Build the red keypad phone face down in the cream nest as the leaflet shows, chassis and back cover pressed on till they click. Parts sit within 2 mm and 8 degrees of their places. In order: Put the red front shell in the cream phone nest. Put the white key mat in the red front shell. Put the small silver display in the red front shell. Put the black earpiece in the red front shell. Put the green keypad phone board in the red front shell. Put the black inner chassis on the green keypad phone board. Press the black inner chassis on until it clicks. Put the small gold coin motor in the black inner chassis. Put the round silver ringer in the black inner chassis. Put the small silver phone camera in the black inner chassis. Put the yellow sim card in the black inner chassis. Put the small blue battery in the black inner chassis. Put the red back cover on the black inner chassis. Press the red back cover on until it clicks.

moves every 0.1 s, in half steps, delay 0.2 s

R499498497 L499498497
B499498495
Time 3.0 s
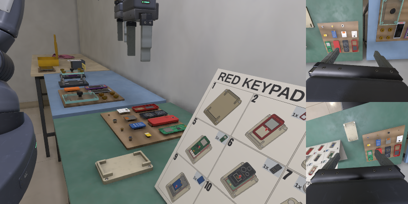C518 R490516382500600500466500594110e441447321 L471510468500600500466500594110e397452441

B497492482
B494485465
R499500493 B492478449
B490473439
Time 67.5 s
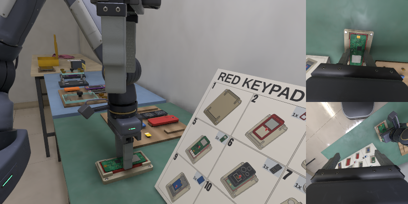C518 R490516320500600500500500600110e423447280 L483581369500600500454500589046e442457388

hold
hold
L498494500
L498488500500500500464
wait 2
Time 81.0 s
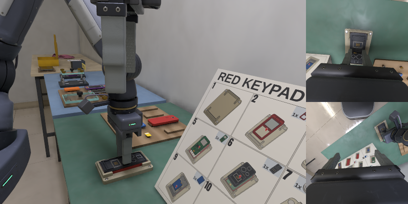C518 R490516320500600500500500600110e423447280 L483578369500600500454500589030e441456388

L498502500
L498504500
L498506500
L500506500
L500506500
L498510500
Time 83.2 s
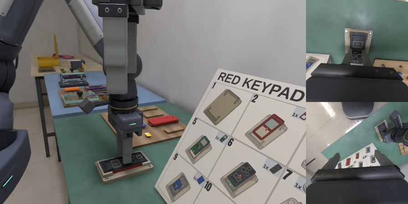C518 R490517320500600500500500600110e423448280 L483577369500600500454500589030e440456389

L485484581
L481494603
L478498615
L478500621
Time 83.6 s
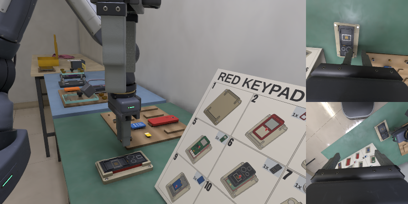C518 R490516320500600500500500600110e423447280 L481572382500600500454500589022e434453396

L478500619
L483500603
L485500581
L489504559
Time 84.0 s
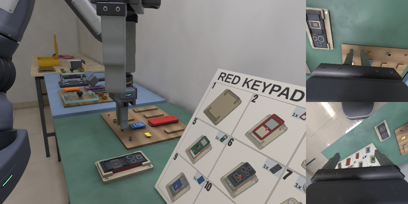C518 R490516320500600500500500600110e423447280 L477572407500600499454501589022e427453407

L493510534
L495516514
L498512504
hold
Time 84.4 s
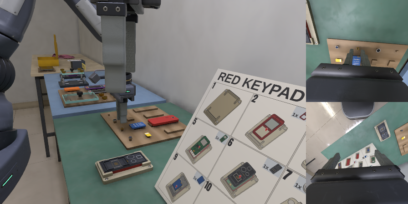C518 R490516320500600500500500600110e423447280 L475574418500600499454500589022e426454411

L498500498
hold
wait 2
L500506498
L500514498
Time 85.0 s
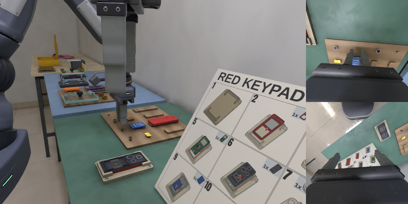C518 R490516320500600500500500600110e423447280 L475575418500600500454500589022e427455411

L500518500
L498518500
L498516500
L498512498
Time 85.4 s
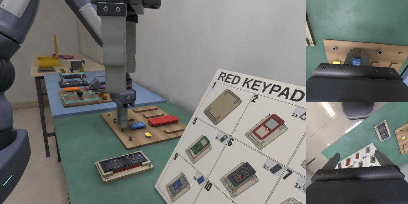C518 R490516320500600500500500600110e423447280 L475579418500600500454500589022e429456412

hold
hold
hold
L498498500500500500486
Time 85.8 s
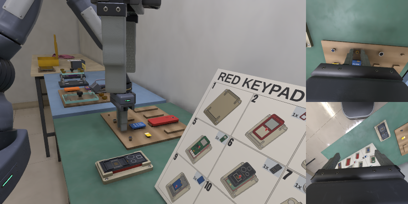C518 R490516320500600500500500600110e423447280 L475581418500600500454500589022e431457412

hold
hold
hold
L498498498500500500497
hold
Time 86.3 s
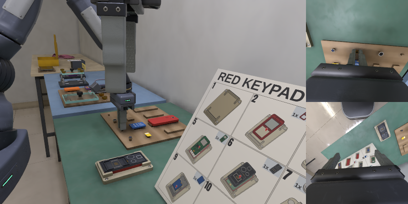C518 R490516320500600500500500600110e423447280 L475581418500600500454500589009e431457412

hold
hold
L500486498
L500470496
L504462480
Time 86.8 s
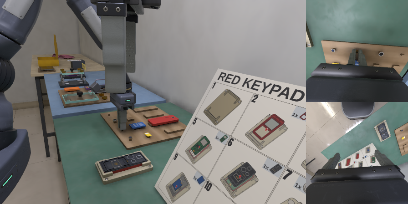C518 R490516320500600500500500600110e423447280 L475580418500600500454500589008e431457412

L507464462
L515478439
L521492422
L526498404
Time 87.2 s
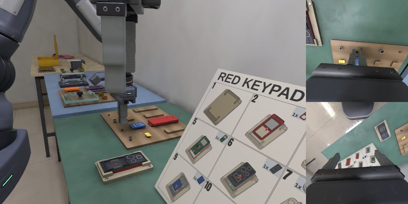C518 R490516320500600500500500600110e423447280 L477573413500600500454500589008e427454410

L529498394
L530498390
L528500390
L524500406
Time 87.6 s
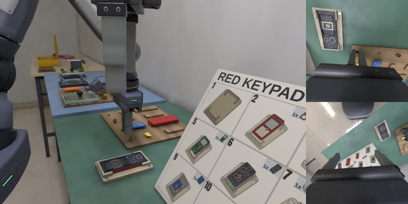C518 R490516320500600500500500600110e423447280 L483573392500600500454500589008e432454402

L521500420500500498500
L517504439
L512510455
L504516476
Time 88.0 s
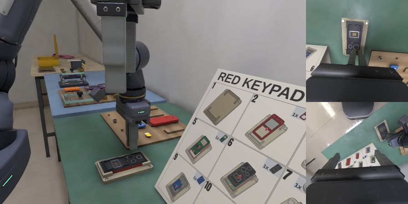C518 R490516320500600500500500600110e423447280 L488573373500600500454500589008e439455392

L501518490
L498510500
hold
hold
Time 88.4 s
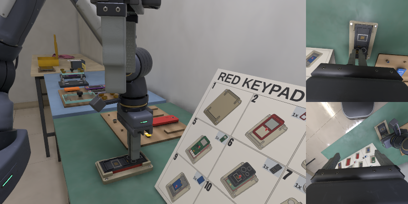C518 R490516320500600500500500600110e423447280 L489577369500600500454500589008e442458387

hold
L500504500
L500510500
L498510500
L498508500
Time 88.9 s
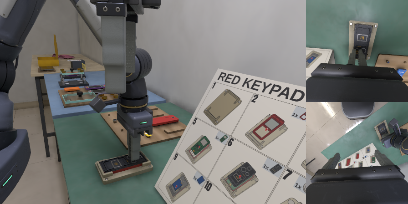C518 R490516320500600500500500600110e423447280 L489577369500600500454500589008e443458387

L498504502
L500502502
L498500500
hold
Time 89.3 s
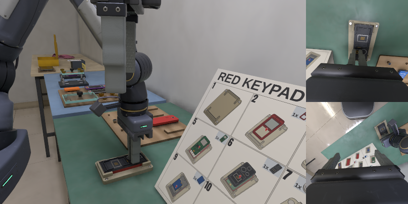C518 R490516320500600500500500600110e423447280 L489579369500600500454500589008e444459387

L496500498
hold
L498502498
hold
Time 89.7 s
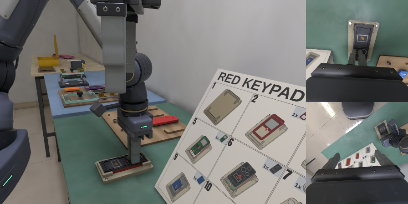C518 R490516320500600500500500600110e423447280 L489580369500600500454500589008e444459387

L500502498
L500502500
L500504500
hold
L498504500
hold
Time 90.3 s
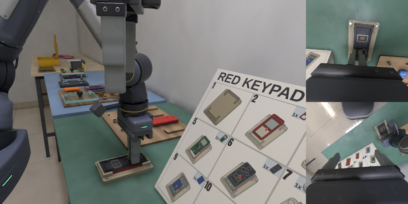C518 R490516320500600500500500600110e423447280 L489580369500600500454500589008e444459387

hold
L498500500
L498498500
L500498502
hold
L498500502
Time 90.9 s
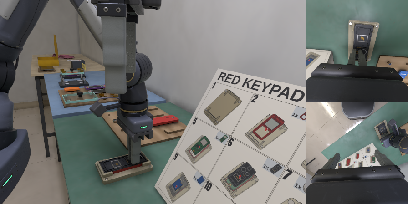C518 R490517320500600500500500600110e423447280 L489580369500600500454500589008e444459387

L496500500
hold
L496502498
L498502496
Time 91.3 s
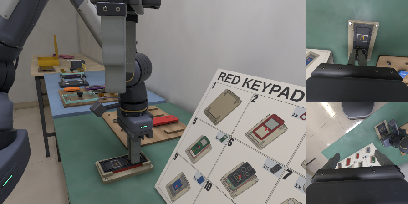C518 R490516320500600500500500600110e423447280 L489580369500600500454500589008e444459387

hold
L500502498
L502502500
L500502500
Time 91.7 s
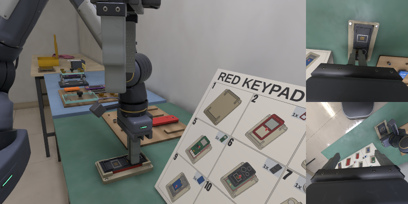C518 R490516320500600500500500600110e423447280 L489580369500600500454500589008e444459387

hold
L498504500
hold
hold
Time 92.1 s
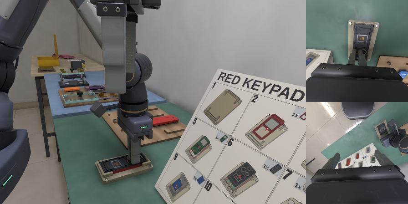C518 R490516320500600500500500600110e423447280 L489580369500600500454500589008e445459387

L498500500
L498500500500500500506
hold
hold
L498500500
